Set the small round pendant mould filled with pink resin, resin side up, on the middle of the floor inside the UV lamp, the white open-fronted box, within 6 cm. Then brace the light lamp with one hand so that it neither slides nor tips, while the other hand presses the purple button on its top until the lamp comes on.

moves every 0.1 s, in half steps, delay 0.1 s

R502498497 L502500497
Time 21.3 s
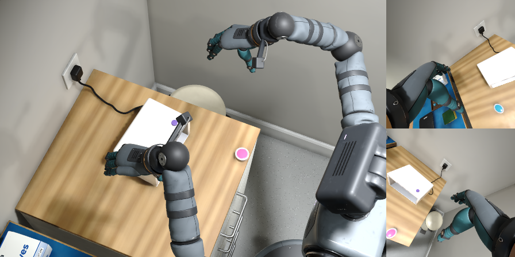C564 R526836461500600500407500538096t515488623i521606624m504606625r487607622l472604602e601827466 L468830382500600500593500463096t515512623i521394624m504394625r487393622l472396602e505813315

Lm500502500
Li498500500m500519499r500511501l500502501
Li496500500m500544485r500542494l502524507
Li495500500m502554462r502563467l506554496
Lm502540457r503549448l507560468
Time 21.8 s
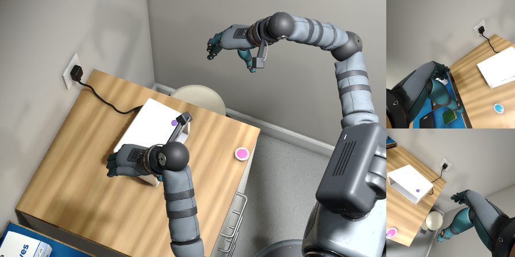C564 R526836461500600500407500538096t515488623i521606624m504606625r487607622l472604602e601827466 L468830382500600500593500463080t515512623i517394624m504440608r488439612l474425609e505813315

Li498500500m502516470l505537455
Lr501503481l501510466
Lm500501494l500500486
Li500501500m500500496r500500495l500499494
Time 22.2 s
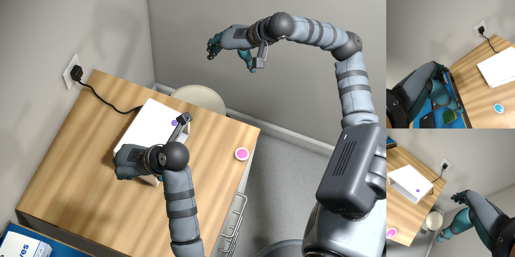C564 R526836461500600500407500538096t515488623i521606624m504606625r487607622l472604602e601827466 L468830382500600500593500463072t515512623i515395624m506456577r490460571l478462563e505813315

L511508501504498497500t500494501i500506501m500500497
L525524509508494493500t500489501i500511501
L540542515513492489500t500488501i500514501
L554556521519488487500t500487500i500512500
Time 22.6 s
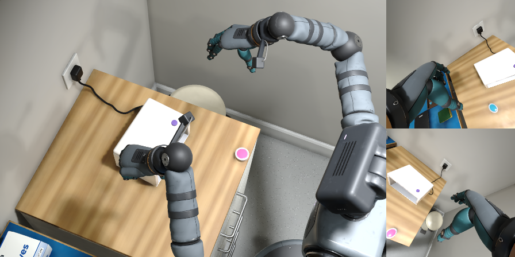C564 R526836461500600500407500538096t515488623i521606624m504606625r487607622l472604602e601827466 L473835384505600505594497466055t515502624i515407625m506456575r490460566l479461560e504817314

L565566527522486485500t500495500i500506500
L571574533523486483500t500494500i500503500
L574578535524484486500t500495500i500505500m500500499l500500499
L575580533526484487500t500491500i500509500m500500497r500500497l501500497
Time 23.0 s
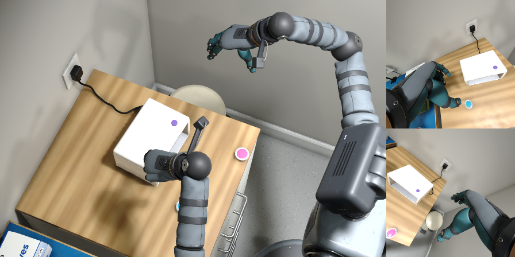C564 R526836461500600500407500538096t515488623i521606624m504606625r487607622l472604602e601827466 L488851393514596524597492476043t515493624i515414625m506456574r490460566l479461560e503829312

L575580533526484487500t500499500i500499500m501500500r500499500l501500500e499554502
L575578533525484491500t500502500m500500501l500500501
L577578534525486493500
L580582533526486494500
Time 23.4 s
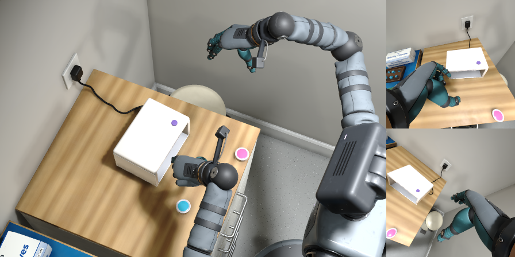C564 R526836461500600500407500538096t515488623i521606624m504606625r487607622l472604602e601827466 L505869402516589543598489485042t515492624i515414625m506456574r490459566l479461559e503841315

L577582534526484499500
L577580534525484500500
L577580534523484504500
L577578534524484507500e540572555
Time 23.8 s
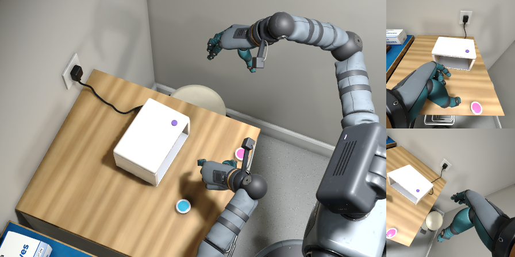C564 R526836461500600500407500538096t515488623i521606624m504606625r487607622l472604602e601827466 L522887411510579561600491495043t515493624i515414625m506456574r490459566l478461560e508859324

L570570530523484508500e544564552
L558558523519488511500e548562541
L543542517516490509500e548560525
L530528512510494506500e542550510
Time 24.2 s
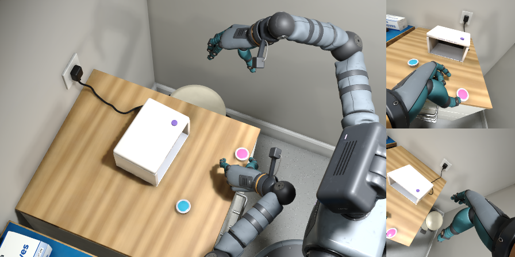C564 R526836461500600500407500538096t515488623i521606624m504606625r487607622l472604602e601827466 L535900417498569572600498504043t515493624i515414625m506456574r490459566l478461560e519873333

L518518505504496505500e531536502
L509508500503498504500e520522497
Le509510496
hold
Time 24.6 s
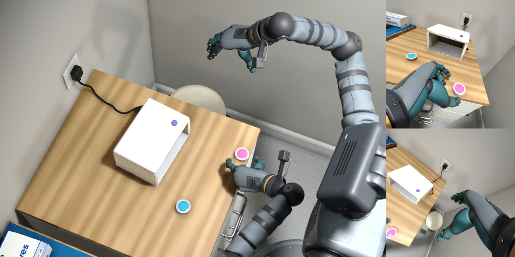C564 R526836461500600500407500538096t515488623i521606624m504606625r487607622l472604602e601827466 L537902418495567574600501506043t515493624i515414625m506456574r490459566l478461560e524879333

L499500497
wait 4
L503498495
hold
hold
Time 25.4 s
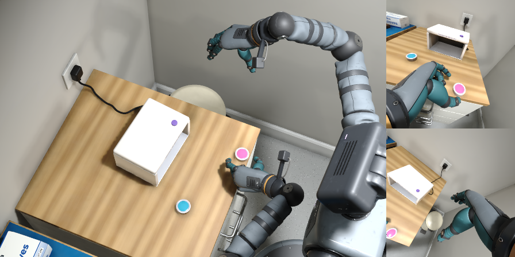C564 R526836461500600500407500538096t515488623i521606624m504606625r487607622l472604602e601827466 L537902418495567574600500506043t515493624i515414625m506456574r490459566l478461560e524879333

L501502498
L503512504e511514497
L503524511e523524497
L503528520e521518503
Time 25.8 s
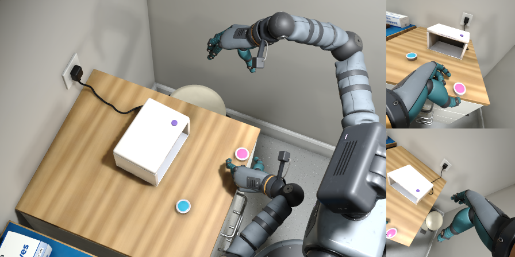C564 R526836461500600500407500538096t515488623i521606624m504606625r487607622l472604602e601827466 L538904419495568574600500506043t515493624i515414625m506456574r490459566l478461560e527881332

L501524523
L501514519
L502506513501500498500
L502502505
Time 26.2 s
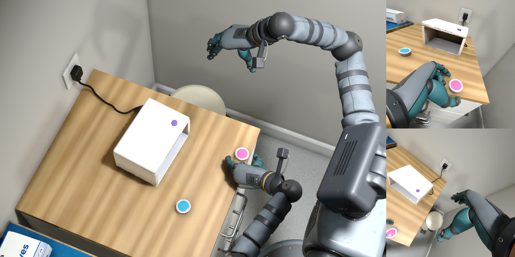C564 R526836461500600500407500538096t515488623i521606624m504606625r487607622l472604602e601827466 L538909424495567574600500506043t515493624i515414625m506456574r490459566l478461560e529883335

L501500503
hold
hold
hold
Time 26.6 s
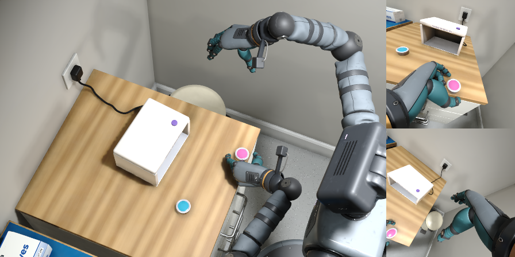C564 R526836461500600500407500538096t515488623i521606624m504606625r487607622l472604602e601827466 L538909425496567574600500506043t515493624i515414625m506456574r490459566l478461560e529883335

Lt500495500i500506500
hold
Lt500495500i500506500
Lt500496500i500505500
Li500505500
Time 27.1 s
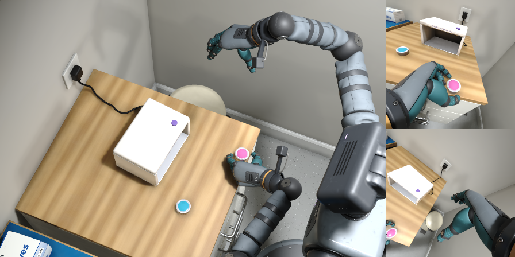C564 R526836461500600500407500538096t515488623i521606624m504606625r487607622l472604602e601827466 L538909425496567574600500506033t515487624i515421625m506456574r490459566l478461560e529883335

Lt500497500i500505500
Lt500496500i500504500
Lt500496500i500504500
Lt500496500i500504500
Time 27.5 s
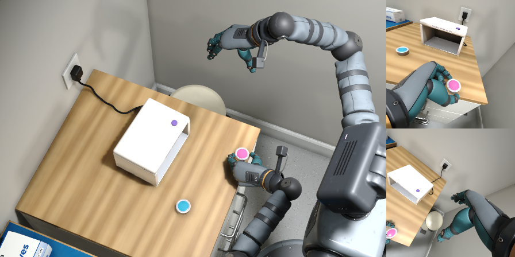C564 R526836461500600500407500538096t515488623i521606624m504606625r487607622l472604602e601827466 L538909425496567574600500506026t515483624i516426625m506456574r490459566l478461560e529883335

Lt500496500i500504500
Lt500499500i499500500
Lt500495499i500505499m500500499r500500499l500500499
Lt501490498i501510498m500500497r500500497l501500497
Lt500487498i501513498
Lm500500497r500500497l501499497
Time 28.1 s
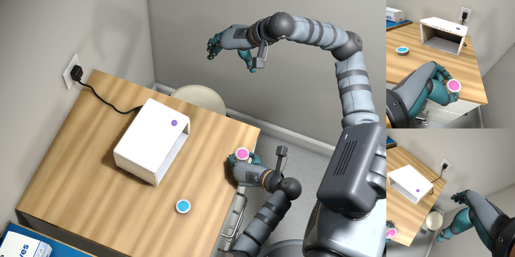C564 R526836461500600500407500538096t515488623i521606624m504606625r487607622l472604602e601827466 L538909425496567574600500506022t515480624i515429625m506456572r490459564l479461557e529883335

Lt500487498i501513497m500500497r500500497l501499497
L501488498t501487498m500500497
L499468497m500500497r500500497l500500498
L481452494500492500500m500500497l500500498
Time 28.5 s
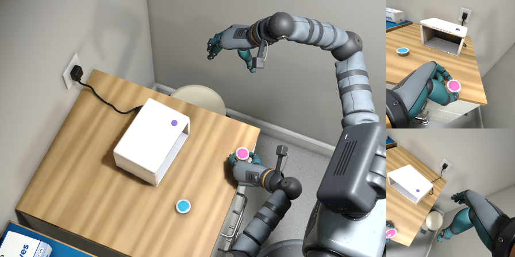C564 R526836461500600500407500538096t515488623i521606624m504606625r487607622l472604602e601827466 L537906425496567574600500506022t515480624i515430625m506456568r490459560l479460554e529882336

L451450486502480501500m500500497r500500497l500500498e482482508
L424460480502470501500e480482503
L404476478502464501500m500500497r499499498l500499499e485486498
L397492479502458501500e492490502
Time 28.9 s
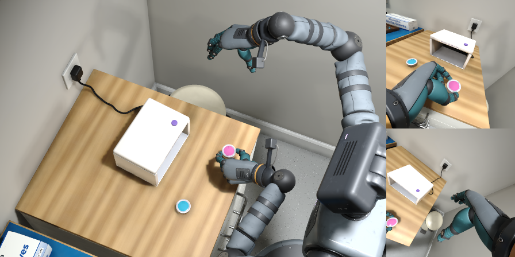C564 R526836461500600500407500538096t515488623i521606624m504606625r487607622l472604602e600827466 L521898421481567572596500526017t515477624i515434624m506456564r490459558l479460552e525879336

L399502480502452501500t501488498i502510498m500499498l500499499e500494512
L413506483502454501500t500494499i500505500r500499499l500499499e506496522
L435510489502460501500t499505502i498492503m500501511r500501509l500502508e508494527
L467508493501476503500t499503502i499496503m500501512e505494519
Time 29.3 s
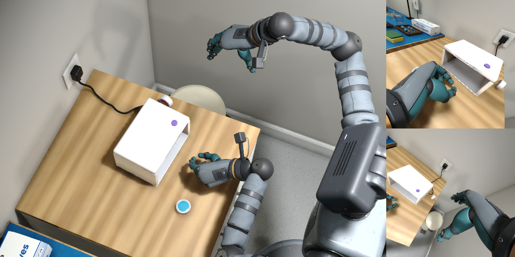C564 R526836461500600500407500538096t515488623i521606624m504606625r487607622l472604602e601827466 L501899418458566562582500557002t516466623i516441624m506456565r490459559l478460553e526878339

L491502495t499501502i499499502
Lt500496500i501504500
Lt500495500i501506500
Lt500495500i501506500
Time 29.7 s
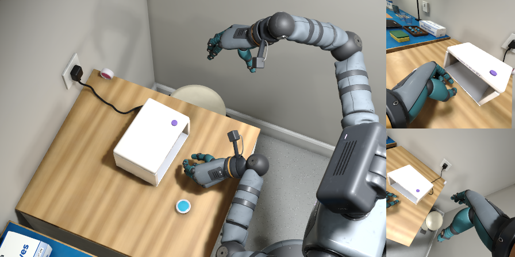C564 R526836461500600500407500538096t515488623i521606624m504606625r487607622l472604602e601827466 L499900417455566560580500560002t515466624i516441626m506456574r490460566l478461560e526877340

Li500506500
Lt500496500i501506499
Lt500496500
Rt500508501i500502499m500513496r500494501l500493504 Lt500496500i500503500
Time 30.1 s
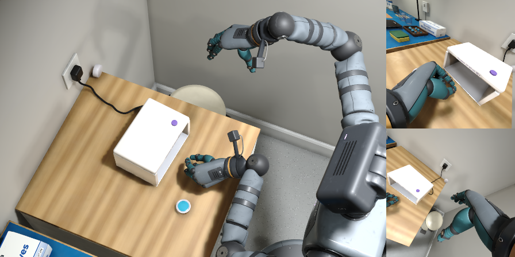C564 R526836461500600500407500538096t515488623i521606624m504606625r487607622l472604602e601827466 L499900418455566560580501560000t515461624i517448625m506456574r490460566l478461560e526877340

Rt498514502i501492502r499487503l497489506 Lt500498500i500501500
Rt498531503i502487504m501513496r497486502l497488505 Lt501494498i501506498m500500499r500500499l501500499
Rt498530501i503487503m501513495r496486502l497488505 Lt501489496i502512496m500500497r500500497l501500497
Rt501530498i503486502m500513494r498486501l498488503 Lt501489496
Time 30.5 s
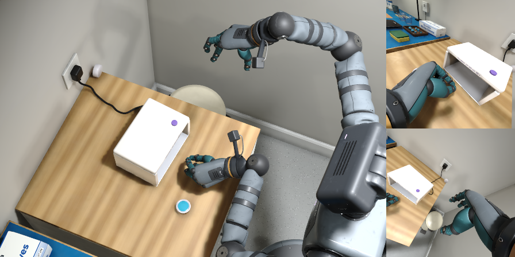C564 R526836461500600500407500538077t513516626i523592628m505624620r485591624l469590609e601827466 L499900418455566560580501560000t515459624i517449626m506456573r490460565l479461558e526877340

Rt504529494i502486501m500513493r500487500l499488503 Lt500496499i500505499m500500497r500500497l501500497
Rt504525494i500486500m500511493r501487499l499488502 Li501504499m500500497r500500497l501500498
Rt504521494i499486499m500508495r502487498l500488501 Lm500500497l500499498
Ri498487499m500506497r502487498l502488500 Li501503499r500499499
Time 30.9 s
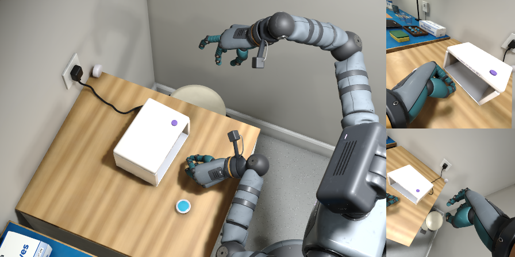C564 R526836461500600500407500538043t517549620i524574629m504639612r485573624l467574612e601827466 L499900418455566560580501559000t515460625i517449625m506456569r490460561l479461555e526877340

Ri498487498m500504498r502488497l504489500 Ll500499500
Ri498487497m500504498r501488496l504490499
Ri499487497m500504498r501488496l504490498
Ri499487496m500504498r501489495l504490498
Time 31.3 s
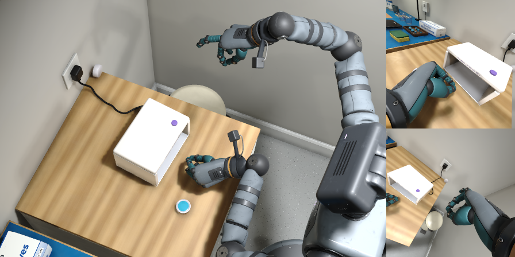C564 R526836461500600500407500538035t518553619i522560627m504645609r487557619l472560611e601827466 L499900418455566560580501559000t515460625i517448626m506456568r490459561l479460555e526877340

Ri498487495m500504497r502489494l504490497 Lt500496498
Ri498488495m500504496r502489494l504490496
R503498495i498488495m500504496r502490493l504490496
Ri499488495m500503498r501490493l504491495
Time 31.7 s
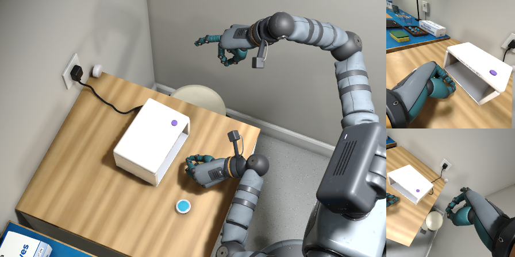C564 R526836461500600500407500538037t517551619i522557626m504650604r490543611l477547607e601827466 L499900418455566560580501560000t515460624i517449626m506456568r490459561l479460555e526877340

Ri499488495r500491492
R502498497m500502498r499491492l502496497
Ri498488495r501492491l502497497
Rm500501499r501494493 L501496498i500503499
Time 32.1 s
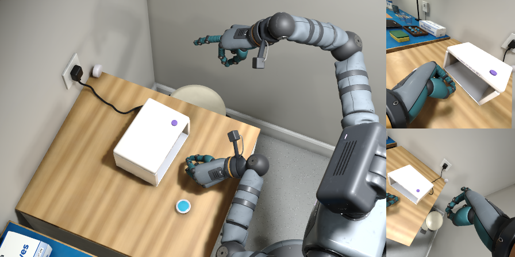C564 R526836461500600500407500538039t517551619i522557625m504653602r489532601l479539602e601827466 L499900418455566560580501560000t515460624i517449626m506456568r490459561l479460555e526877340

R493496501490502506500r502497494l502498497 L504480493500504500500t500508502i499491502m500500501r500500501l500500501e487486499
R483496506480504512500r501498495l502499497 L507458488497508501500t500533503i498466503m500500504r500500502l500501502e475478495
R475496511472504517500r501499496l502499497 L507436479492514502500t500547500i499454500m500500506r500499503l501502503e470472488
R472496514469504519500r500499496l502499497 L508420473490522501500t501542497i500459496r500500502l501501503e463468479
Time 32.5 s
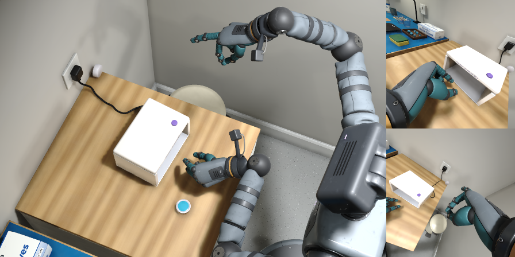C564 R522835462492599486408499540039t516551619i522557625m504653602r491529595l480536598e601828466 L501891415458567561584503554037t515489627i515417629m506457572r490459563l479461557e521873338

R467496514462506522500r500499496l502499497 L506410460487528502500t500524495i500476494r500500502l500500502e450454463
R462496515457506524500r500500496l502499497 L503408446485536503500t500510497e446444449
R458496518456508526500r500500496l502499497 L497408436482542504500r500501501l500500501e448442429
R454498516456508526500r500500496l502499496 L491410431479546504500r500501501e456442415
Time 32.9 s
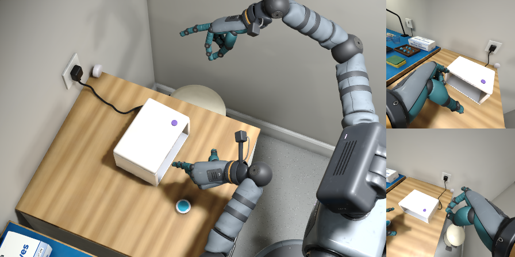C564 R513834465475587457411496545039t516551619i522557625m504653602r491528590l480535594e602831467 L502872405473574562595509530070t515513623i515397625m506456574r490459565l479461559e510862327

R453498515455510527500r500500496l502499496 L479408435481546505500i500496499e464438409
R450498515455510527500r500500496l503499496 L465408444481544505500t500499500i500497499e474436412
R448498515456510526500r500501496l503499496 L454408451482540504500e484436422
R447500514456512526500r500501497l502499496 L444408457482538504500
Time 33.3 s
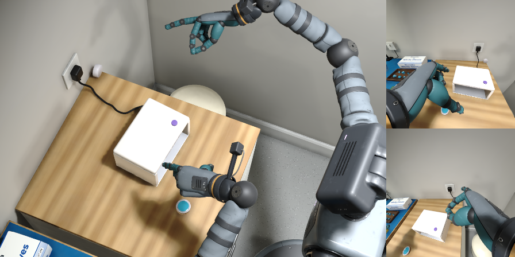C564 R500833468456560433415496552039t516551619i522557625m504653602r491529584l481533589e599836466 L495851392491582557599515495071t515512623i515395624m506456574r490460566l479461560e504848307

R443500512456514526500r500501497l502499496 L439408461484538505500
R440500510454516525500r500501497l502499496 L437408465485536503500
R436500508454518525500r499501497l502499496 L434412467485534503500
R434500507455520523500r499501497l502499496 L432414471486532504500
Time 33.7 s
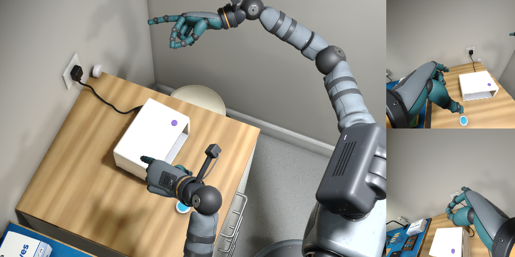C564 R486832471439525424422500563039t516551619i522557625m504653602r491530579l481532585e592844465 L481831384503588547593514467071t515512623i515395624m506456574r490460566l479461560e504835301

R431498505456522521500l502500496 L432416473488530505500
R428498501460524519500l502500496 L434422474486528504500
R423496498459526516500l502500496 L444432478489524503500
R420496496458530513500r500500501l502500496e440500476 L453446481492520502500
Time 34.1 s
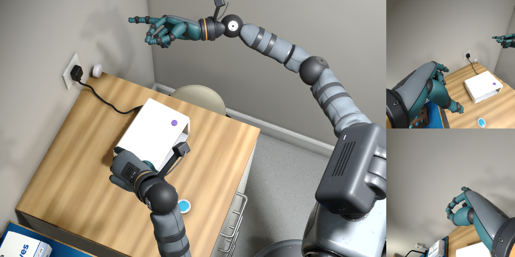C564 R469831473425491434433513574039t516551619i522557625m504653602r491530577l481532580e581850460 L466814379511592537583512446071t515512623i515395624m506456574r490460566l479461560e504822308

R438494493470524508500l502500496 L468468487495512502500
R463494493482516504500l502500496 L487486490496506503500
R477496496488512500500l502500496 L497492494
R480494495491512500500l502500496 L497492496
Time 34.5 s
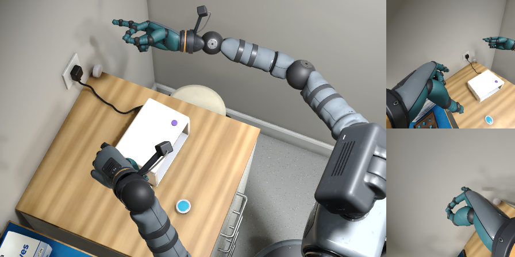C564 R457830473418477448444524579039t516551619i522557625m504653602r491530576l481532577e574847458 L462809377513593533579511440071t515512623i515395624m506456574r490460566l479461560e505815311

R477496492491512500500 L497494498500502500500
R475496488488510500500l502501496 L495494497
R475496491488510500500 L496492495499502502500
R477496492488510500500 L498494495499502502500
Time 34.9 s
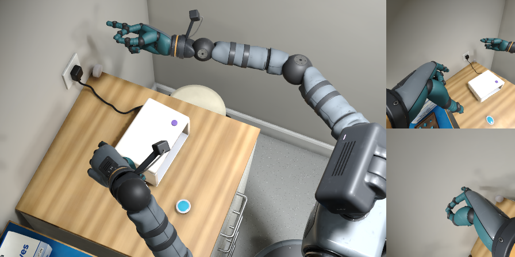C564 R451829472414473457450530581039t516551619i522557625m504653602r491530577l481532573e569837457 L460807377513594533578511439071t515512623i515395624m506456574r490460566l479461560e506813313

R479496493489512499500 L500498496
R478498494490514497500 L502498497
R475496495490514497500
R474500492490512497500
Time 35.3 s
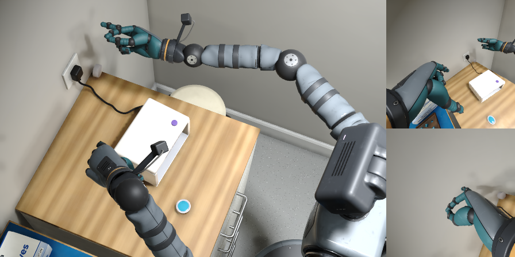C564 R445828472410471468458538583039t516551619i522557625m504653602r491530578l481532573e562827452 L460807377513594533578511438071t515512623i515395624m506456574r490460566l479461560e506812313

R477498492491512495500
R485496494493510496500
R496494495
R502498497498502499500
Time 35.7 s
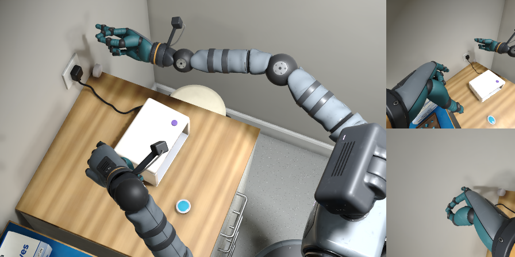C564 R440828472408471475464542583039t516551619i522557625m504653602r491530578l481532573e557823446 L460807377513594533578511438071t515512623i515395624m506456574r490460566l479461560e506812313

L503500499
hold
hold
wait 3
R509498496 L507500499
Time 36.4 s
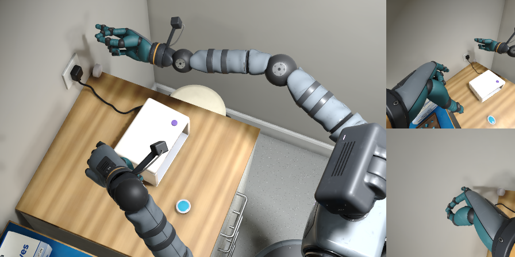C564 R440828472407471476465543583039t516551619i522557625m504653602r491530578l481532573e557823446 L460807377513594533578511438071t515512623i515395624m506456574r490460566l479461560e506812314

hold
R506498497
hold
hold
hold
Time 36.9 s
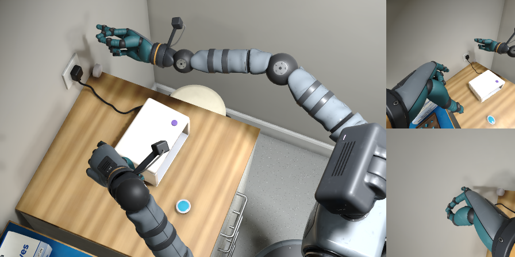C564 R441828472407471476465543583039t516551619i522557625m504653602r491530578l481532573e557822446 L460807377513594533578511438071t515512623i515395624m506456574r490460566l479461560e506813313

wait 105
R506492501494500506500
R510486506487500511500
R515482511478502515500
R515476513473502519500
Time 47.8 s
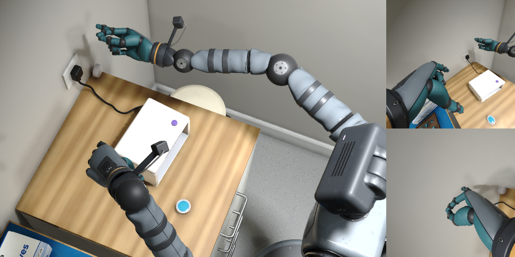C564 R442826473409465478463546580039t516551619i522557625m504653602r491530578l481532573e559824448 L460807377513594533578511438071t515512623i515395624m506456574r490460566l479461560e506813313

R516474516468502524500
R516472516467502525500
R515474513470500520500
R513478510477500517500
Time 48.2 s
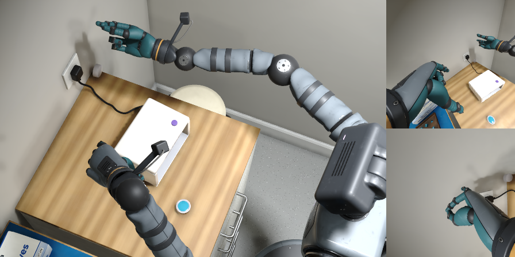C564 R444820478416446490455557568039t516551619i522557625m504653602r491530578l481532573e560828449 L460807377513594533578511438071t515512623i515395624m506456574r490460566l479461560e506813313

R511484504483500514500e494506494
R509490500489500508500
R506490497
hold
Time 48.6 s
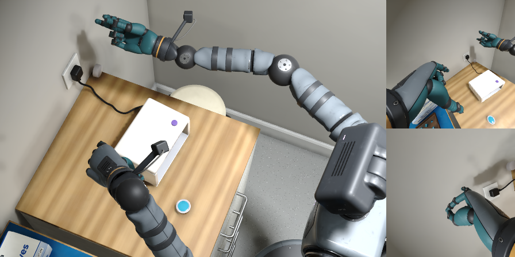C564 R446817480421439497450561561039t516551619i522557625m504653602r491530578l481532573e560828450 L460807377513594533578511438071t515512623i515395624m506456574r490460566l479461560e506813313

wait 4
R505500496 L504502497
R505506496e492516493 L504508497e502506505
R505514496e492526493 L504516497e502514505
R505524496e492532493 L504526497e501524507
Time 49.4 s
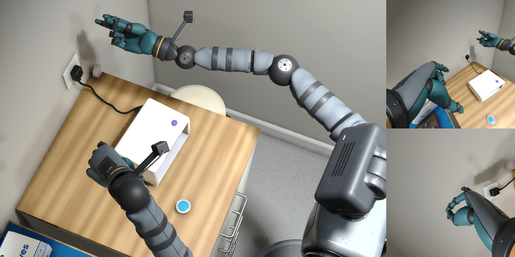C564 R446819480421439497450561561039t516551619i522557625m504653602r491530578l481532573e560831449 L460808377513594533578511438071t515512623i515395624m506456574r490460566l479461560e506814313

R504532497e492538493 L503534499e501532507
R504538497e492546493 L503542499e499540506
R505546496e492552493 L504550497e498548503
R506552497e494554494 L502554497e497552501
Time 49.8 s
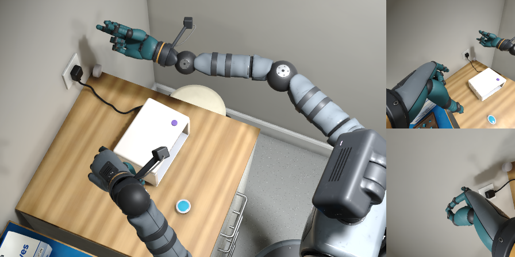C564 R446827480421439497450561561039t516551619i522557625m504653602r491530578l481532573e560840449 L460817377513594532578511438071t515512623i515395624m506456574r490460566l479461560e505824313

R505546496e492552493 L504548497e498546503
R505538496e492548493 L504542497e501540507
R505540496e492548493 L504542497e501542507
R506540497e492548493 L504544497e501542507
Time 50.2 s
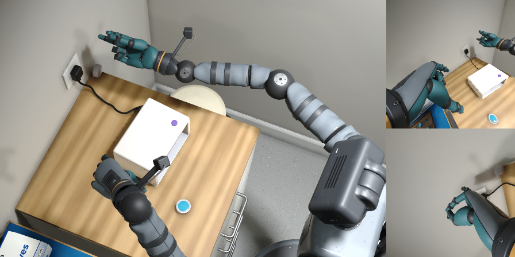C564 R446838480421439497450561561039t516551619i522557625m504653602r491530578l481532573e560850449 L460828377513594533578511438071t515512623i515395624m506456574r490460566l479461560e505834313

R505540496e492548493 L504544497e501542507
R505540496e492548493 L504542497e501540507
R505540496e492548493 L503542499e501540507
R504544497e492550493 L503546499e500544504
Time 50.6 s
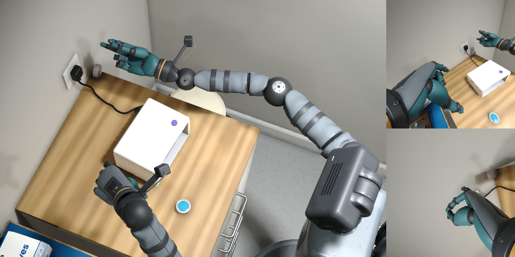C564 R446848480421439497450561561039t516551619i522557625m504653602r491530578l481532573e560860449 L460838377513594532578511438071t515512623i515395624m506456574r490460566l479461560e505844313

R504544497e492552493 L504546497e500546504
R505544496e494550494 L504544497e500544504
R505540496e494548494 L503544499e501542507
R505538498e494546494 L503542499e501540507
